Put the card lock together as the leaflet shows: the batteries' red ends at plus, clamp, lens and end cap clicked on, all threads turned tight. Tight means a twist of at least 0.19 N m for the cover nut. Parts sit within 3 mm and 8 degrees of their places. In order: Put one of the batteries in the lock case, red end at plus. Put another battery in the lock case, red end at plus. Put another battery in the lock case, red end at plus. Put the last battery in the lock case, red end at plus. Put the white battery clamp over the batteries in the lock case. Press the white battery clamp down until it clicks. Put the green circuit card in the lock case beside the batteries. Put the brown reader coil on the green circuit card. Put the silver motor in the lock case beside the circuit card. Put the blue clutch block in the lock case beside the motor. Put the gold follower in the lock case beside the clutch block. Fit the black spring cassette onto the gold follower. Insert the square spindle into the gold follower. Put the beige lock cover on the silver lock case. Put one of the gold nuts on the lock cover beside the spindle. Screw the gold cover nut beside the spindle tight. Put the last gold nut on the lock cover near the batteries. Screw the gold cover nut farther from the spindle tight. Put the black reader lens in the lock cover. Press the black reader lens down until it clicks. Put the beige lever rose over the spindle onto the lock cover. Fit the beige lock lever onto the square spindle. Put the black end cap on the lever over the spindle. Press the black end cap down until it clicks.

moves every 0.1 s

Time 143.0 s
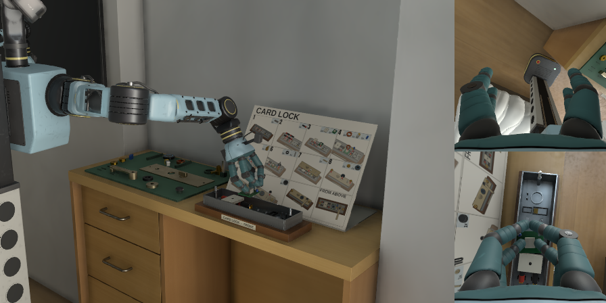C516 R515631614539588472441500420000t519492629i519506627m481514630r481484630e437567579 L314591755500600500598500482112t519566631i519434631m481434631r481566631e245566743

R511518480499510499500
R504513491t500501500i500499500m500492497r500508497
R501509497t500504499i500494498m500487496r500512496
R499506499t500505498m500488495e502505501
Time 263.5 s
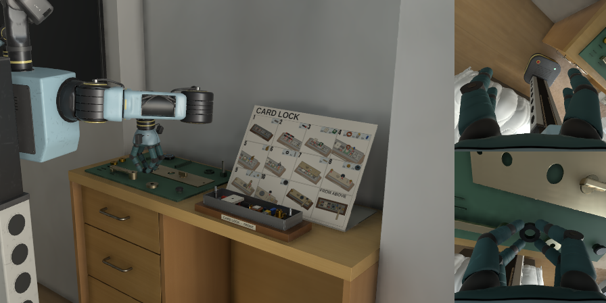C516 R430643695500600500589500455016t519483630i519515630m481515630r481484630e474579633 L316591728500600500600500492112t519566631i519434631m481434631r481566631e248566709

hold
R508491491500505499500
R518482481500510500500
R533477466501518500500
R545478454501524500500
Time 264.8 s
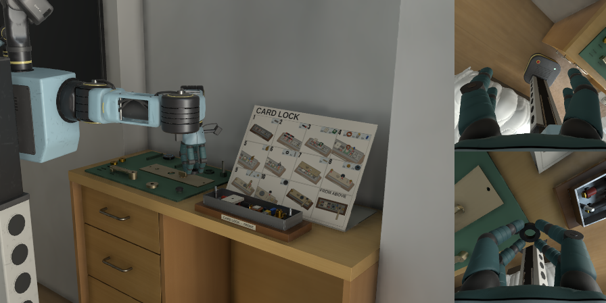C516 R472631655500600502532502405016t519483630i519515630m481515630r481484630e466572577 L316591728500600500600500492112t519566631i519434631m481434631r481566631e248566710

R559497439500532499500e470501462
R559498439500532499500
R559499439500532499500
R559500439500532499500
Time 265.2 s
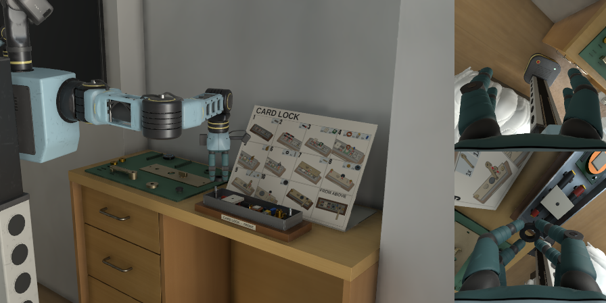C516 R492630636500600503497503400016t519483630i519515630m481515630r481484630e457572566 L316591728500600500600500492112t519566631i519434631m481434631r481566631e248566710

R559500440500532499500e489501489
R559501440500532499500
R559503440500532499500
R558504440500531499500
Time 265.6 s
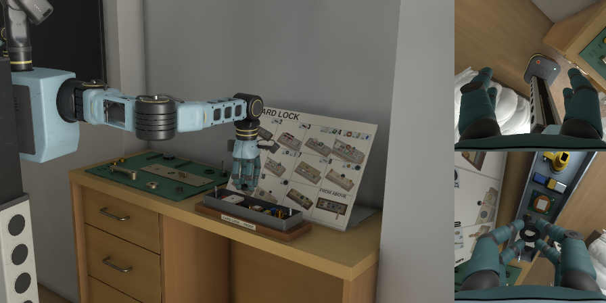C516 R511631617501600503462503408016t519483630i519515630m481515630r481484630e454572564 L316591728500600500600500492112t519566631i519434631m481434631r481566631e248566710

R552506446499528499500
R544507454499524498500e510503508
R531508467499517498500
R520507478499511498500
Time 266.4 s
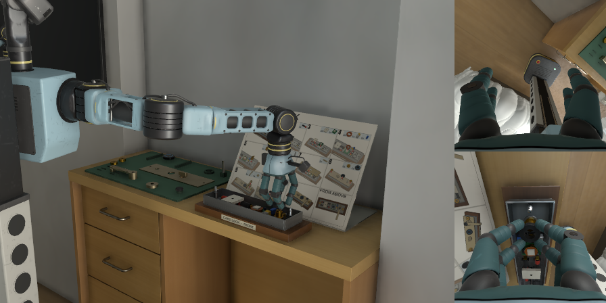C516 R530636599502600502434503425016t519483630i519515630m481515630r481484630e458573568 L316591728500600500600500492112t519566631i519434631m481434631r481566631e248566710

R499502499500500499500
hold
hold
hold
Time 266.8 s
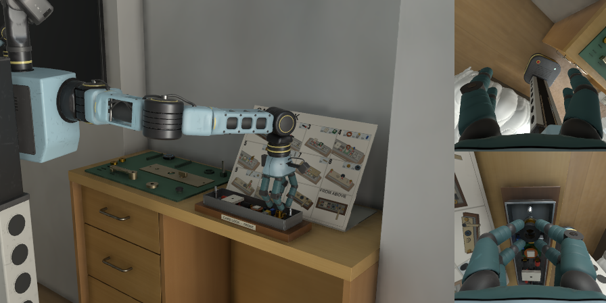C516 R530636599503600502434504425016t519483630i519515630m481515630r481484630e458573567 L316591728500600500600500492112t519566631i519434631m481434631r481566631e248566710

hold
hold
R499499500
R498498500
hold
hold
R499499500
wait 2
R499502500500500501500
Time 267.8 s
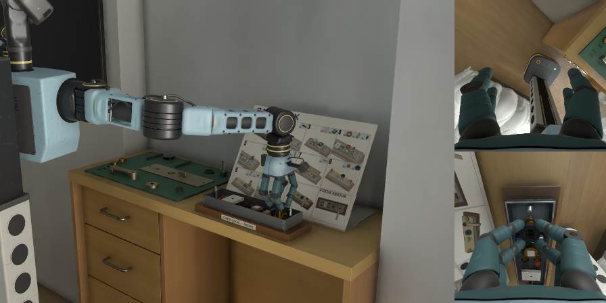C516 R530636599503600502434504425016t519483630i519515630m481515630r481484630e458573567 L316591728500600500600500492112t519566631i519434631m481434631r481566631e248566710

R499504500
R500506500
R500506500500500501500
R499506500
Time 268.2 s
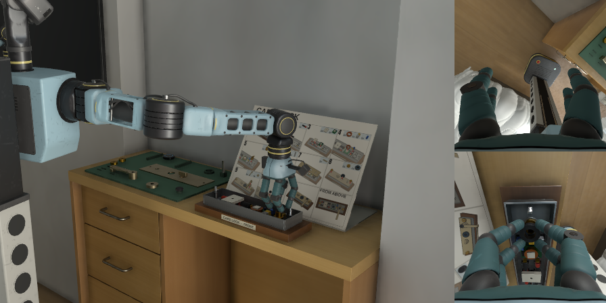C516 R530638599502600502434503425016t519483630i519515630m481515630r481484630e459573568 L316591728500600500600500492112t519566631i519434631m481434631r481566631e248566710

R499505500
R499504500
R499503500
hold
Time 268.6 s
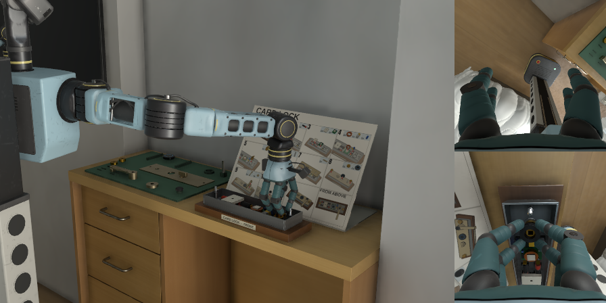C516 R530640599501600502434502425016t519483630i519515630m481514630r481484630e459573569 L316591728500600500600500492112t519566631i519434631m481434631r481566631e248566710

R499501500m500499500
hold
R498500500
R498500499
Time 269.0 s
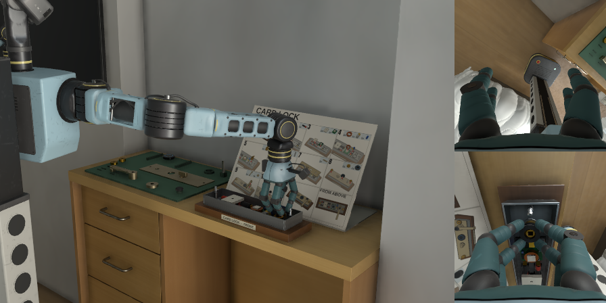C516 R530640599501600502434502425016t519483630i519515630m481514630r481484630e459573569 L316591728500600500600500492112t519566631i519434631m481434631r481566631e248566710

R498500498
R499500498
R500500498
R501500499
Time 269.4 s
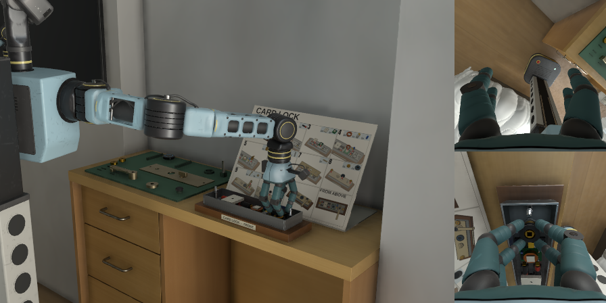C516 R530640599501600502434502425016t519483630i519515630m481514630r481484630e459573569 L316591728500600500600500492112t519566631i519434631m481434631r481566631e248566710

R501500500
R500500501
R499500502
R498501501
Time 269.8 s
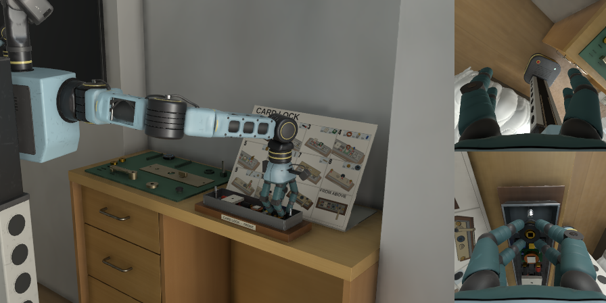C516 R530641599501600502434502425016t519483630i519515630m481514630r481484630e459573569 L316591728500600500600500492112t519566631i519434631m481434631r481566631e248566710

R498502500
hold
hold
hold
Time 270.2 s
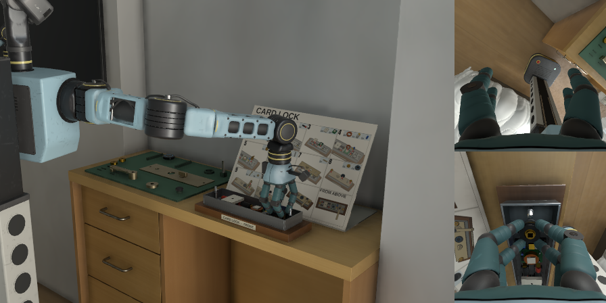C516 R530641599501600502434502425016t519483630i519515630m481514630r481484630e459573569 L316591728500600500600500492112t519566631i519434631m481434631r481566631e248566710

R499499499
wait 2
R499501499
R499502499
Rt500499500i500501500m500501500r500500499
Rt500497501i500504501m500505501r500497500
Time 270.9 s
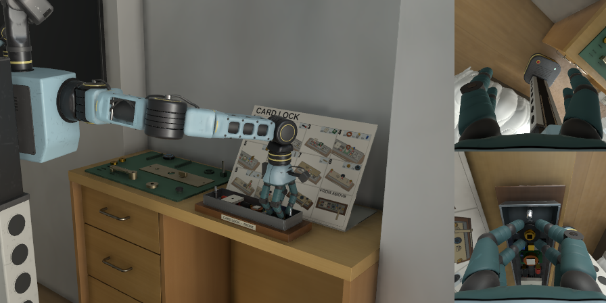C516 R530642599501600502434502425016t519483630i519515630m481514630r481484630e459573569 L316591728500600500600500492112t519566631i519434631m481434631r481566631e248566710

Rt500495501i500506501m500507501r500495501
Ri500506501m500507501r500495501
hold
Ri500502500
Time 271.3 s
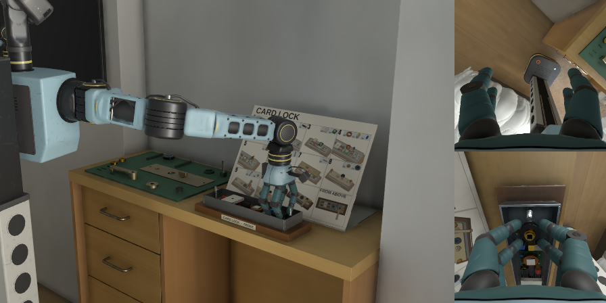C516 R530642599501600502434502425027t519479631i519521631m481521631r481479631e459573569 L316591728500600500600500492112t519566631i519434631m481434631r481566631e248566710

R499496500
R499491500
R498482499
R498475499
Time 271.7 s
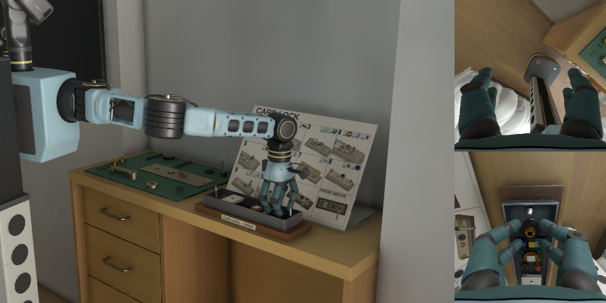C516 R530639599502600502434502425027t519479631i519522631m481522631r481479631e459573569 L316591728500600500600500492112t519566631i519434631m481434631r481566631e248566710

R498478499
R499485500
hold
R499497500
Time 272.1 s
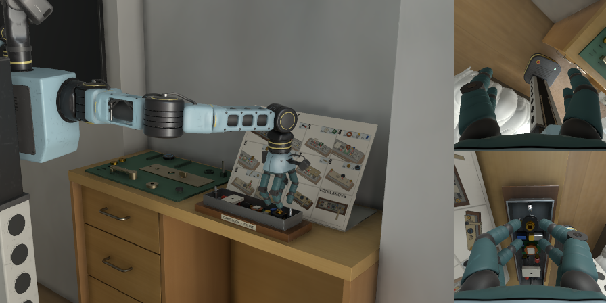C516 R530634599502600502434502425027t519479631i519522631m481522631r481479631e459572568 L316591728500600500600500492112t519566631i519434631m481434631r481566631e248566710

hold
hold
R489490506t500504500i500496500m500495500r500504500e495503494
R479481515t500506498i500490497m500490497r500510497
R463477529t500504500i500496500m500496500r500504500
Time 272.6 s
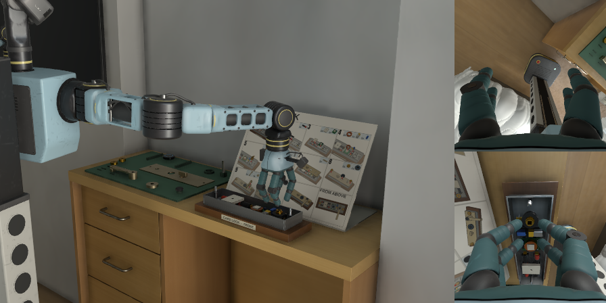C516 R527632601502600502434502425021t519481631i519519631m481518631r481482631e457572567 L316591728500600500600500492112t519566631i519434631m481434631r481566631e248566710

R451477541t500507497i500489496m500489496r500512496
R444482551500500501500t500514495i500479491m500479491r500521491e489498490
R442485557501500502500t500502499i500496499m500496499r500504499e497502497
R445489561t500495502i500508503m500508503r500492503
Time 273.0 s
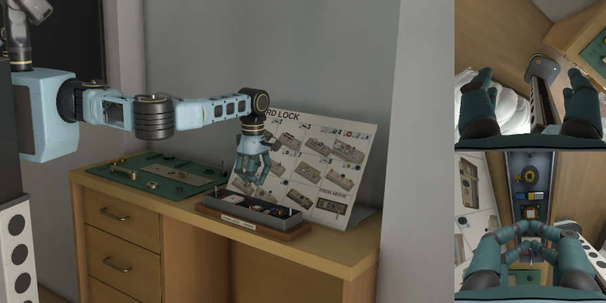C516 R511626615502600502434503425000t519491627i519505626m481506627r481494627e453572563 L316591728500600500600500492112t519566631i519434631m481434631r481566631e248566710

R448492564t500492504
R453494568500499502500m500508503
R458495571t500498501
R464497575i500501501
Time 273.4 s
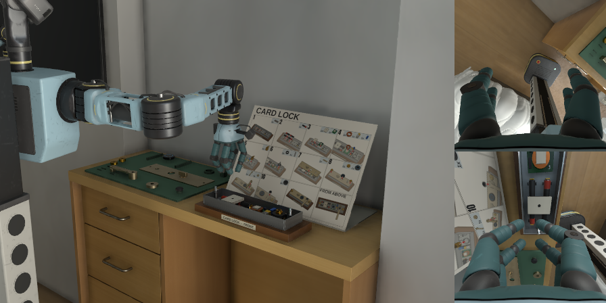C516 R496623637501600501434502425017t519483631i519517630m481516631r481484631e459572569 L316591728500600500600500492112t519566631i519434631m481434631r481566631e248566710

R469498578501500502500
R476500580501500502500
R481501581501500502500
R488503582
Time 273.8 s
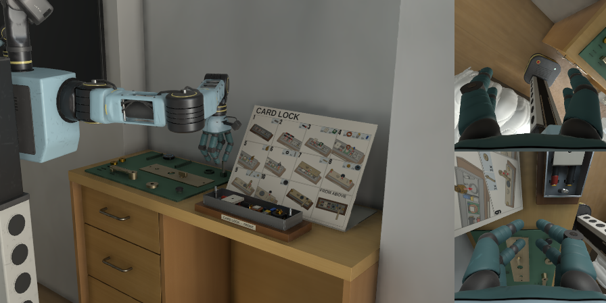C516 R487623662499600501434500425018t519483631i519517631m481517631r481484631e471572587 L316591728500600500600500492112t519566631i519434631m481434631r481566631e248566710

R494504582e523504576
R500507582501500501500e516503579
R505509580e507502579
R509511572
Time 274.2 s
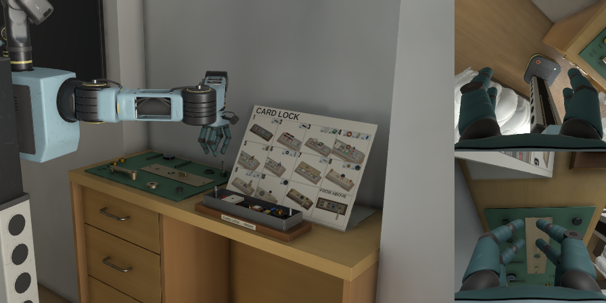C516 R486625689497600501434499425018t519483631i519517631m481517631r481484631e477574613 L316591728500600500600500492112t519566631i519434631m481434631r481566631e248566709

R510513560
R508513542
R505512525502500499500
R503510512
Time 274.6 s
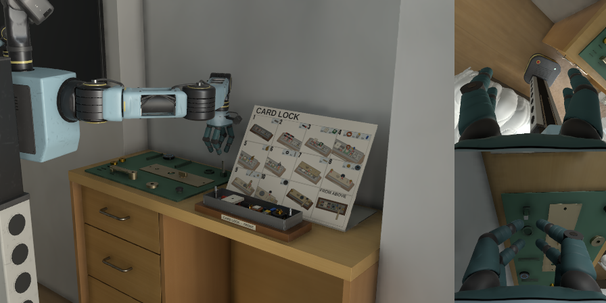C516 R489629705497600501434499425018t519483631i519517631m481517631r481484631e476575629 L316591728500600500600500492112t519566631i519434631m481434631r481566631e248566709

R501508504
R500505501
R500503500
hold
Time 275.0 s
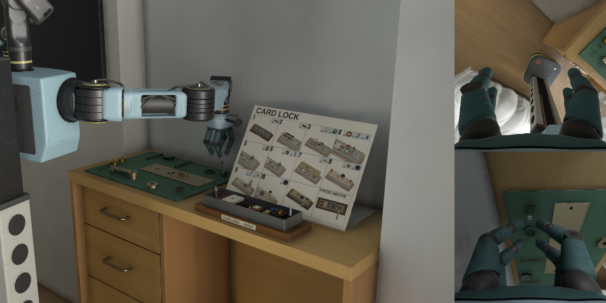C516 R489632707498600502434500425018t519483631i519517631m481517631r481484631e475576630 L316591728500600500600500492112t519566631i519434631m481434631r481566631e248566709

hold
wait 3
R500500498
hold
hold
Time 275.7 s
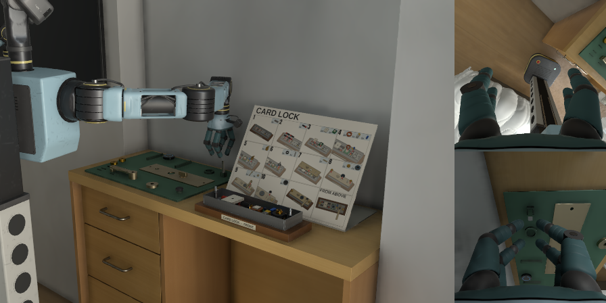C516 R490632707498600502434500425018t519483631i519517631m481517631r481484631e475576630 L316591728500600500600500492112t519566631i519434631m481434631r481566631e248566709

hold
R499508499
R499516499500499501500
R499522499
R500521499
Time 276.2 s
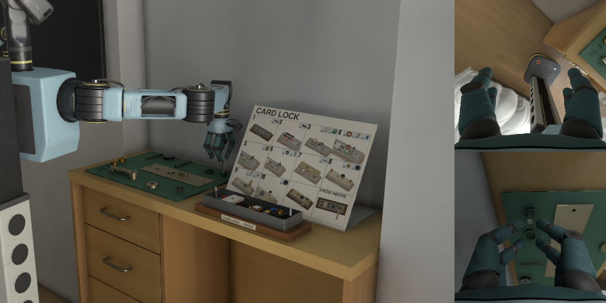C516 R489636706497600502435500424018t519483631i519517631m481517631r481484631e475577630 L316591728500600500600500492112t519566631i519434631m481434631r481566631e248566709

R500517499
R500513498
R499509499
R499505499
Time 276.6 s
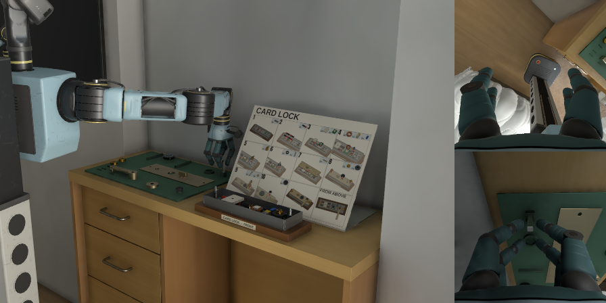C516 R490641706497600502435500424018t519483631i519517631m481517631r481484631e475579630 L316591728500600500600500492112t519566631i519434631m481434631r481566631e248566709

R499503499
hold
hold
Rt500505500i500495500m500495500r500504500
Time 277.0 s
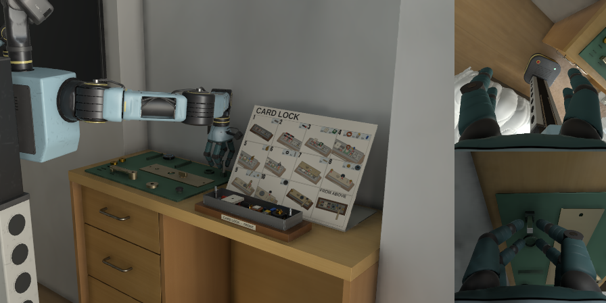C516 R489642706497600502435500424018t519483631i519517631m481517631r481484631e475579630 L316591728500600500600500492112t519566631i519434631m481434631r481566631e248566709

hold
Ri500495500r500504500
Rt500505500i500495500m500495500r500504500
Rt500505500i500495500m500495500r500504500
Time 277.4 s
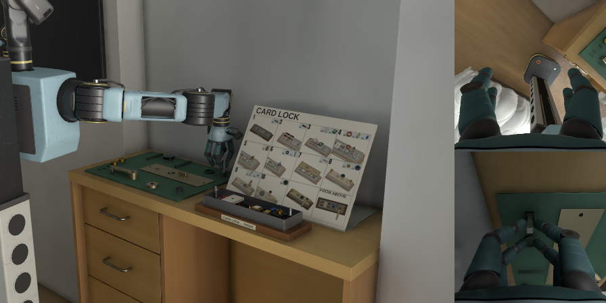C516 R489642706497600502435500424008t519488631i519512631m481512631r481488631e475579630 L316591728500600500600500492112t519566631i519434631m481434631r481566631e248566709

Rt500505500i500495500m500495500r500504500
Rt500499500i500500499m500495500r500504500
Ri500500499m500495500r500504500
Rr500504500
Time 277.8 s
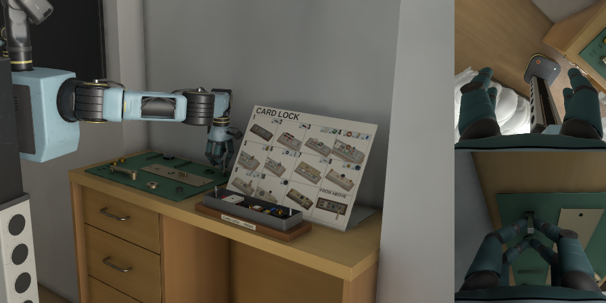C516 R489642706497600502435500424007t519489632i519512631m481506631r481492631e475579630 L316591728500600500600500492112t519566631i519434631m481434631r481566631e248566709

Rt500506498i500492497m500494497r500505498
Rt500516493i500478489m500481488r500519489
Rt500524487i500467479m500469477r500531478
Rt500525485i500464474m500467474r500534474
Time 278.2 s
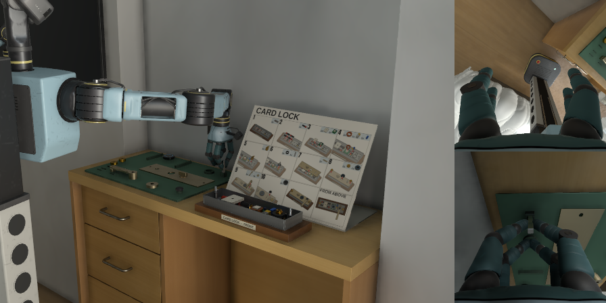C516 R489642706497600502435500424002t519492630i519510631m481504630r481494630e475579630 L316591728500600500600500492112t519566631i519434631m481434631r481566631e248566709

Ri500464474r500533475
Rt500523486
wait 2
R500497499
R500494499
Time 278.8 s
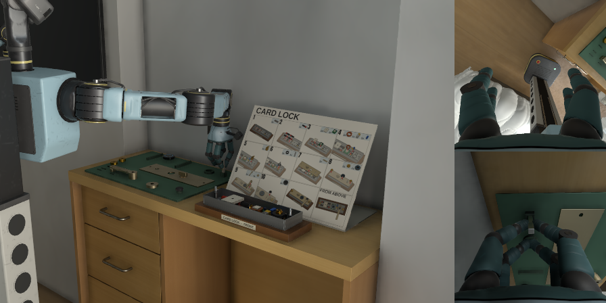C516 R490642706497600502435500424002t519492630i519510631m481504630r481494630e475579630 L316591728500600500600500492112t519566631i519434631m481434631r481566631e248566709

R500490499
R499487499
R499485499
R499484499
